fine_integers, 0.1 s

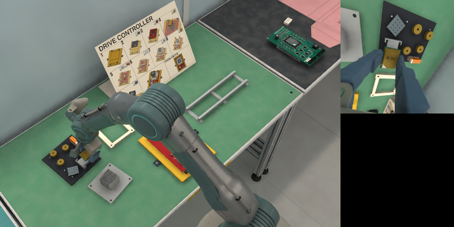R 650 179 65, 30 4 -95, 94 12 30, 36. Base. Camera -120 407 1273, 46 -38 -80, -63 -78 1
64986,17912,6541,19250,21911,3398,3584,0,0,0

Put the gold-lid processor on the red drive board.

63024,13616,7548,21574,19619,2695,2984,2,-4,0
